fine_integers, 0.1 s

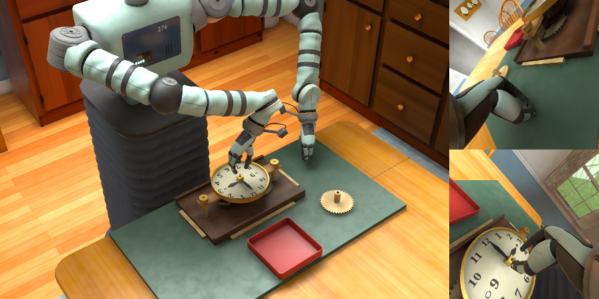R 418 69 143, 0 -1 -100, -2 -100 1, 14, tips 13 21 104, 13 58 105, 5 36 62. L 391 345 27, 0 0 -100, -86 51 0, 7, tips 14 -25 104, 13 -52 105, 6 -38 52. Base. Camera 1453 -682 1264, -64 43 -63, 58 81 -3
41769,6896,14284,31328,-295,-31,1369,1299,2070,10431,1305,5755,10528,528,3642,6238,39077,34485,2694,15586,-27221,8,717,1356,-2539,10442,1285,-5212,10530,563,-3820,5231,0,0,0

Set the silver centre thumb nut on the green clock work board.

41709,6935,12107,31372,-157,17,1357,1310,2046,10434,1268,5784,10510,493,3639,6254,39069,34406,2584,15615,-27220,-20,0,1429,-3783,10091,1480,-4020,10134,561,-3828,5232,10,5,0
